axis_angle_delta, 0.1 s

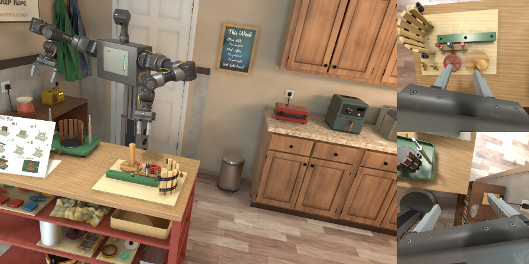R 446 -341 387, 33 -7 -94, 61 -75 27, 110. L 459 495 249, 28 16 -95, 6 -99 -14, 50. Base. Camera 1695 1368 908, -85 -37 -38, -44 89 13

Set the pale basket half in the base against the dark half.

right position: 0.0 0.1 0.0; rotation: -0.92 0.40 0.00 0.1
left position: 0.5 6.5 0.4; rotation: -0.06 -0.12 0.99 11.6
base: 0.0 0.0 0.0
